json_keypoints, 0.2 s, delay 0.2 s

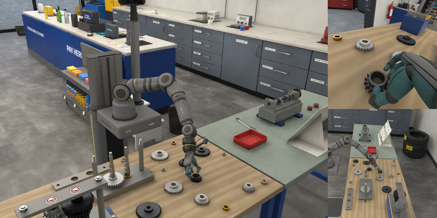R 645 43 841, 50 15 -85, 29 -96 0, 26, tips 13 12 90, 13 66 92, 5 36 63. Base. Camera 1540 -784 1733, -74 53 -41, 58 81 0
{"arm": {"points": [584.5, 24.8, 943.2, 638.4, 65.3, 841.3, 651.6, 21.2, 841.2], "thumb": [13.2, 12.4, 90.3], "index": [13.3, 65.7, 91.5], "middle": [5.1, 36.3, 62.6]}, "base": [0.0, 0.0, 0.000]}

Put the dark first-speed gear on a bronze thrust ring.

{"arm": {"points": [590.9, 26.7, 931.5, 644.9, 67.3, 829.7, 658.2, 23.1, 829.6], "thumb": [13.1, 12.2, 90.3], "index": [13.3, 65.9, 91.6], "middle": [5.1, 36.4, 62.7]}, "base": [-0.1, 0.0, 0.000]}
